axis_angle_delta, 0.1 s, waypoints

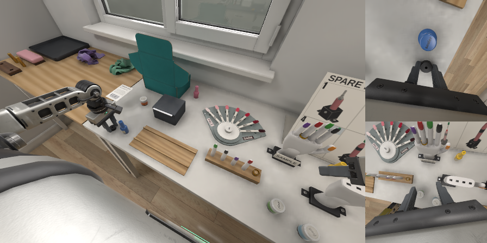R 366 -240 210, 35 12 -93, 31 -95 0, 50. L 324 498 14, 0 0 -100, -100 1 0, 29. Base. Head 26 50. Camera 109 33 532, 57 28 -77, 43 -90 0

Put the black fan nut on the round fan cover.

right position: -0.1 -0.1 0.0
left position: 0.0 0.0 1.5; gripper: 0.0
base: 0.0 0.0 0.0
head: -0.8 0.0
